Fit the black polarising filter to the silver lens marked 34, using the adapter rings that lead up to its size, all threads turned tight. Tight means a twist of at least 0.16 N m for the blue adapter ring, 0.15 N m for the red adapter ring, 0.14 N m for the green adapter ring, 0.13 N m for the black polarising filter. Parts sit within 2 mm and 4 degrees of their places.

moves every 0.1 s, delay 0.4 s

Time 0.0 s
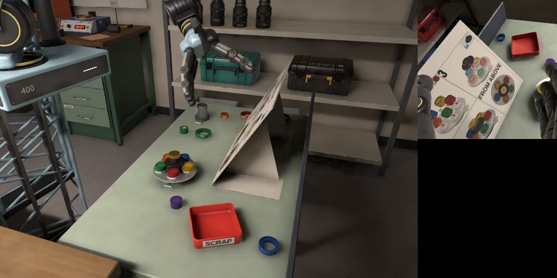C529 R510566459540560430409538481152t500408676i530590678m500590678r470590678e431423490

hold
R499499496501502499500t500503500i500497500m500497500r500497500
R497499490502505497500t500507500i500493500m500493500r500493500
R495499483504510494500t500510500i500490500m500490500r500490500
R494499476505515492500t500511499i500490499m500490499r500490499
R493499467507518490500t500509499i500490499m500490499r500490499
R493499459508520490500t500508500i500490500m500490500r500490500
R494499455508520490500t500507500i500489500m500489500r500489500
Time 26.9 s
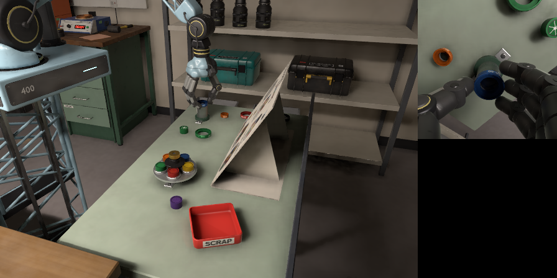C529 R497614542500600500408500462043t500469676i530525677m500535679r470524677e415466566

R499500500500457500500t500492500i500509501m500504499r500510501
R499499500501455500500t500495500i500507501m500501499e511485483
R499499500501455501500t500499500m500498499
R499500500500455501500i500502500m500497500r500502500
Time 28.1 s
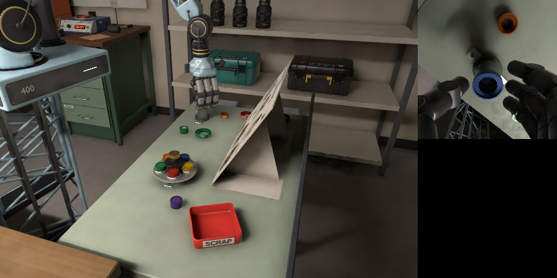C529 R496614542500600499551500414053t500461676i530537678m500537678r470537678e428452547

R500500498501447501500e515494476
R500500498500446501500
R499499500500446500500
R501499499501447500500
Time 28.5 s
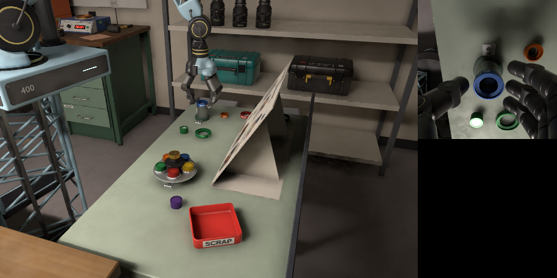C529 R496614542500600500599500486053t500461676i530537678m500537678r470537678e436446534

R501500498501447501500
R501500499500446501500
R500500500500446501500
R500500500501447500500e512500478
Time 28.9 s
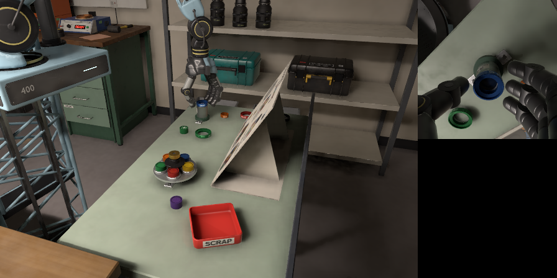C529 R496614541500600500584500555053t500461676i530537678m500537678r470537678e440445527

R501500499501447500500
R501499500500447500500
R501499500500447501500
R500500500500446501500
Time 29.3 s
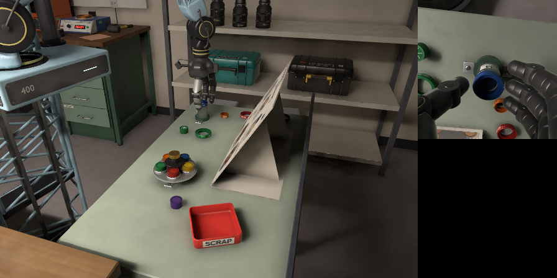C529 R496614541500600500507500600053t500461676i530537678m500537678r470537678e448444513

R501500500501446500500
R500500500501447500500e513505476
R500500501501447500500
R500500501501447500500
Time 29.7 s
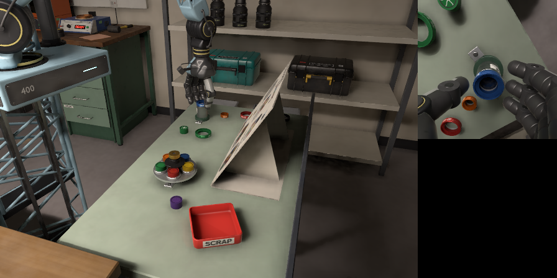C529 R497614541500600499431500573053t500461676i530537678m500537678r470537678e454445503

R500500500500447501500e514508476
R500500500500449501500
R500500502501456500500
R500500501501465500500
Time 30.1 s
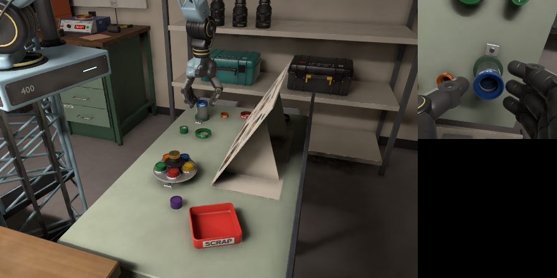C529 R497614541500600500400500509053t500461676i530537678m500537678r470537678e459447495

R499500500500478500500
hold
hold
hold
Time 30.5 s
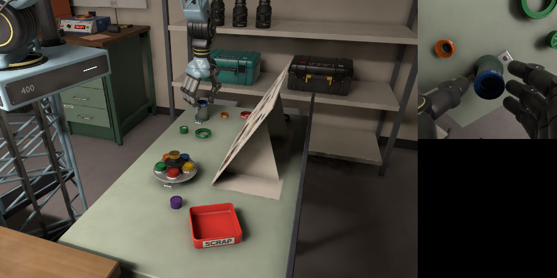C529 R497614541500600500419500441053t500461676i530537678m500537678r470537678e464450484

R500500499501502500500
R500500499500503500500t500504500i500496500m500496500r500496500
R500500499500504500500t500508500i500492500m500492500r500493500
R500500500500505500500t500511500i500489500m500490500r500490500
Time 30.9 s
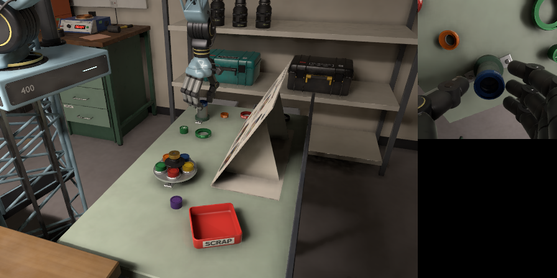C529 R497614542500600500427500431053t500461676i530537678m500537678r470537678e466451482

R500500500500506500500t500512500i500489500m500493500r500489500
R500499501500509500500t500501500i500501500m500499500r500501500
R500500500500518500500t500507497i500500499m500494498r500500499
R500500499500528500500t500515494i500497498m500489497r500497498
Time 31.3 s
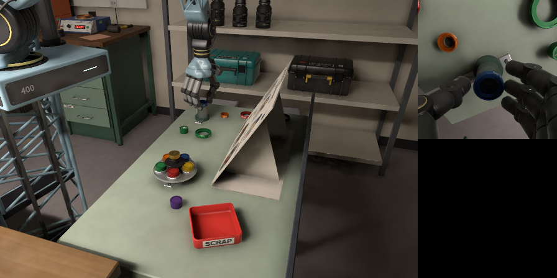C529 R497614541500600500424500435045t500465676i530532678m500533678r470532678e466451482

R499500500500539500500t500519492i500492497m500487496r500492497
R499500499499548500500t500518493m500487496e486491526
R499500499499553500500t500520494i500493499m500483496r500493499
R498499499499554500500t500519494m500482496r500496500
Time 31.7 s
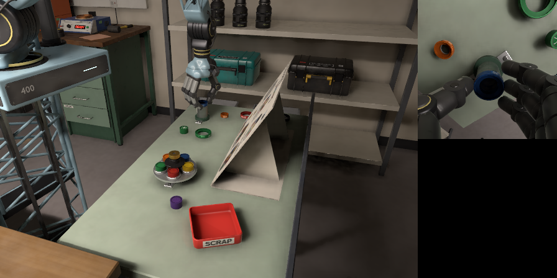C529 R497614541500600500409500458040t500470675i530527677m500533678r470527677e464450485

R498499499500554499500
R497499500499553499500i500498500m500480496r500498500
R497499500499553500500t500519494i500498500r500498500e485495528
R498500501500553500500m500479495
